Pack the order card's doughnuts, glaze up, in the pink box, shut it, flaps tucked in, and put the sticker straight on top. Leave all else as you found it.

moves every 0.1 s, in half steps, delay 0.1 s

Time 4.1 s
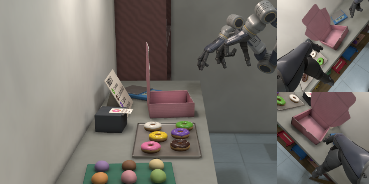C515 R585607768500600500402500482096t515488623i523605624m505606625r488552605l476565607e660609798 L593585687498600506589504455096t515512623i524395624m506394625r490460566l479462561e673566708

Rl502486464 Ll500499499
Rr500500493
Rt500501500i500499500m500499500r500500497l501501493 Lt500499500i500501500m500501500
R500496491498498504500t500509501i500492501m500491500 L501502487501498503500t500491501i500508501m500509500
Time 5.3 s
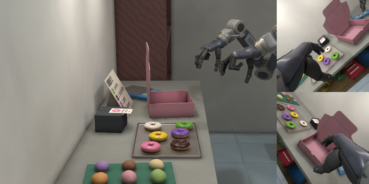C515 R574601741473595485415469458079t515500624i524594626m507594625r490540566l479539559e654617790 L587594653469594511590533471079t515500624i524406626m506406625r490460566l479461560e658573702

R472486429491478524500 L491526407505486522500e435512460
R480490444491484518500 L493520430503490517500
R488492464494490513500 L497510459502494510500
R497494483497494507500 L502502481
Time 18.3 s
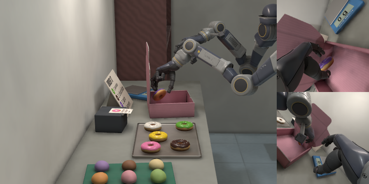C515 R554599785459589480420454461080t515499624i524594626m506594625r490540566l479539559e644621828 L524631749477592469584503446054t515486624i523417626m506418625r490458558l478459553e609614700

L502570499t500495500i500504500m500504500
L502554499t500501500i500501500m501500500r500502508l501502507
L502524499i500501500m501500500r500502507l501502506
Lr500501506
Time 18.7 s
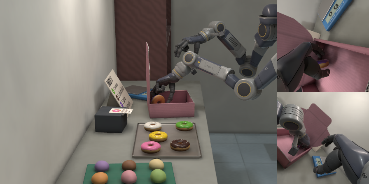C515 R554599785459589480420454461080t515499624i524594626m506594625r490540566l479539559e644621828 L524642749477592470584503445050t515485624i523419626m507420625r490460564l479461558e612617698

Ll500500502
L503498497t500509500i500492500m500492500r500500501
L504498495t500516500i500485500m500485500
L507498492
L508494486
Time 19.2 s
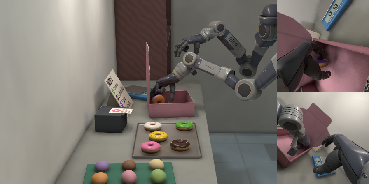C515 R554599785459589480420454461080t515499624i524594626m506594625r490540566l479539559e644621828 L524642748477592470584503445065t515493625i524413626m507413625r490460566l479461560e612618698

L510490482
L510486480
L508478475500504500500
L500468471500508500500
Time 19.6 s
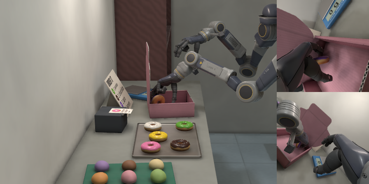C515 R554599785459589480420454461080t515499624i524594626m506594625r490540566l479539559e644621828 L526640745477592470583503445082t515502624i524405626m507405625r490460566l479461560e613620695

L493466467500510500500
L491466466500512500500
L494472473500510500500
L497482482
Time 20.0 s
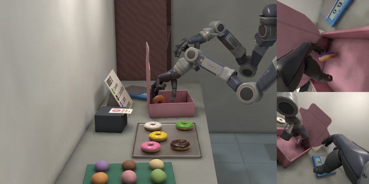C515 R554599785459589480420454461080t515499624i524594626m506594625r490540566l479539559e644621828 L524633738474592472579503438082t515502624i524405626m507405625r490460566l479461560e612620692

L498490491502502499500
hold
L502498499500500500500
hold
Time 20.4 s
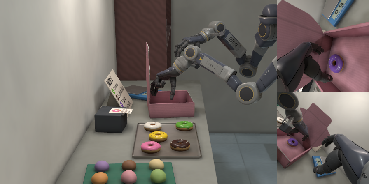C515 R554599785459589480420454461080t515499624i524594626m506594625r490540566l479539559e644621828 L524631737474593473578503437082t515502624i524405626m507405625r490460566l479461560e611619692

L502498499
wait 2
L501498496
hold
L503498497
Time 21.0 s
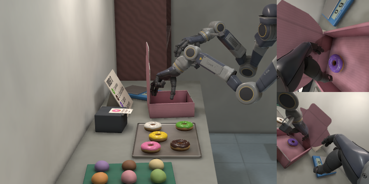C515 R554599785459589480420454461080t515499624i524594626m506594625r490540566l479539559e644621828 L524631737474593473578503437082t515502624i524405626m507405625r490460566l479461560e611619692

hold
hold
L501508498500504500500
L501522498500508500500
L499540498499512502500
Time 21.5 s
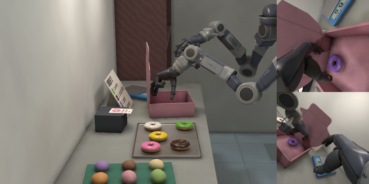C515 R554599785459589480420454461080t515499624i524594626m506594625r490540566l479539559e644621828 L524632736474593473577503436082t515502624i524405626m507405625r490460566l479461560e611620691

L499552496499512502500t500496500i500503500m499505500
L501550496t500495500i500504500
L502540499t500491500i500508500m500508500
L502524501t500488500i500511500m500512500
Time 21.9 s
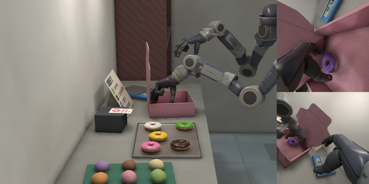C515 R554599785459589480420454461080t515499624i524594626m506594625r490540566l479539559e644621828 L523643736472592474572503431075t515498624i523408626m506409625r490460566l479461560e615624689

L502514499t500489500i500511500m500506500
Lt500501500i500499500m500501500
Lt501496500i500499500m500501500r500500499l500500499
Lt502493500i500501500m500502500r500500497l500500497
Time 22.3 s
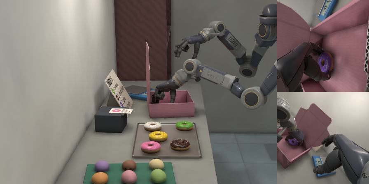C515 R554599785459589480420454461080t515499624i524594626m506594625r490540566l479539559e644621828 L523646736471592475572504431065t514494624i524413626m506415625r490460566l479461560e616624689

Lt501493500
Lt500494500i500504500m500504500r500500497
Lt500494500m500505500r500500497l501499498
L502498499l501499498
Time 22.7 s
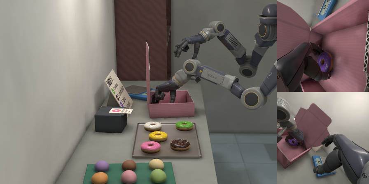C515 R554599785459589480420454461080t515499624i524594626m506594625r490540566l479539559e644621828 L523646736471592475572503431062t515492624i524414626m506415625r490460562l479460556e616624689

L502494499r500500497l501499498
L502488501r500499498l500500498
L501482511502496501500
L502482521502490501500
L504488537500484500500t500493500i500503500r499499499l500499499
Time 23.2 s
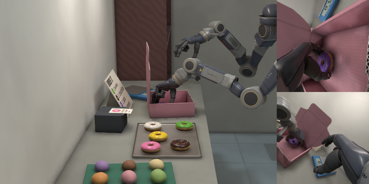C515 R554599785459589480420454461080t515499624i524594626m506594625r490540566l479539559e644621828 L523644738472593475574504433061t515492624i524415626m506416625r490459559l479460554e614623690

L504494547500480500500
L504502543500480500500
L503508530500484500500
L502512515
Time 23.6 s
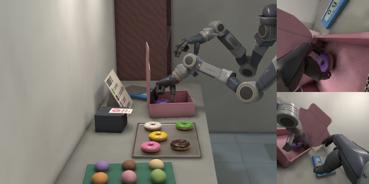C515 R554599785459589480420454461080t515499624i524594626m506594625r490540566l479539559e644621828 L524643746476593471582503442061t515491624i524415626m506416625r490459559l478459553e613619696

L501512504t499495500i500502500
L502508499t500498500i500501500m500501500
Lt500501500i500499500m500499500
Lt500502500i500497500m500498500
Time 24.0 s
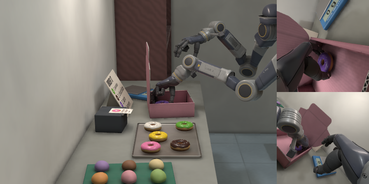C515 R554599785459589480420454461080t515499624i524594626m506594625r490540566l479539559e644621828 L524646749477593470584503445061t515491624i524415626m506416625r490459559l478459553e613619698

Lt500504500i500496500m500496500
Lt500505500i500495500m500495500
Lt500505500m500494500r500500502l500501502
Lm500496500r500500504l500501504
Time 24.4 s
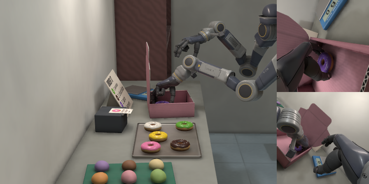C515 R554599785459589480420454461080t515499624i524594626m506594625r490540566l479539559e644621828 L524646749477593470584503445070t515496624i524410626m506411625r490459559l478459553e613619698

hold
Lr500500503l500500502
Lr500500502l500500502
Lr500500502
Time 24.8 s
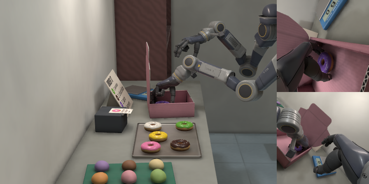C515 R554599785459589480420454461080t515499624i524594626m506594625r490540566l479539559e644621828 L524646749477593470584503445075t515498624i524409626m506408625r490459563l478460558e613619698

Lr500500502
hold
Ll501501501
Lr500501501
L501490498
L501478498
L502454499
L503430497t500503500i500496500m500496500
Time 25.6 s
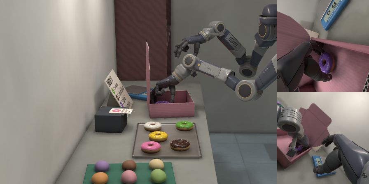C515 R554599785459589480420454461080t515499624i524594626m506594625r490540566l479539559e644621828 L524644748477593470584503445075t515498624i524409626m506408625r490460566l479461559e612618698

L503418489500502500500
L506422473500504500500t500503500m500497500
L511442443500510500500
L515468415500518500500
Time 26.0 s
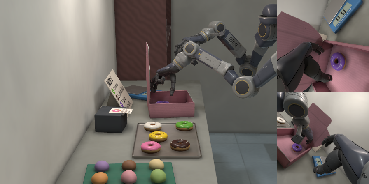C515 R554599785459589480420454461080t515499624i524594626m506594625r490540566l479539559e644621828 L525626745476593471582504443082t515501624i524405626m506405625r490460566l479461559e609616696

L516486398500520500500
L518492393500522500500
L520494391500522500500
L519496391499522498500
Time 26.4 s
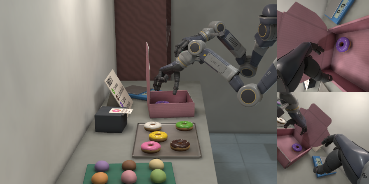C515 R554599784459589480420454461080t515499624i524594626m506594625r490540566l479539559e644621828 L528623723471593476572504431082t515502624i524405626m506405625r490460566l479461559e613623684

L512498391499522498500
L504502390500522500500
L491506391500522500500
L480510394500522500500
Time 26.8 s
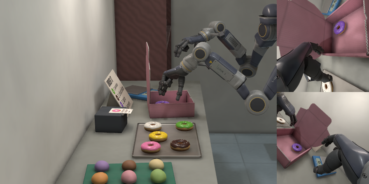C515 R554599785459589480420454461080t515499624i524594626m506594625r490540566l479539559e644621828 L529624699467593480559504419082t515502624i524405626m506405625r490460566l479461559e615626674

L476514394500522500500
L474516394500522500500
L474514394500522500500
L474512394500522500500
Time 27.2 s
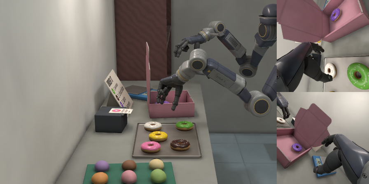C515 R554599785459589480420454461080t515499624i524594626m506594625r490540566l479539559e644621828 L523627676465593486545504411082t515502624i524405626m506405625r490460566l479461559e611621664

L474512394500522500500
L473514396498520499500
L476512405498518501500
L480510421499516502500
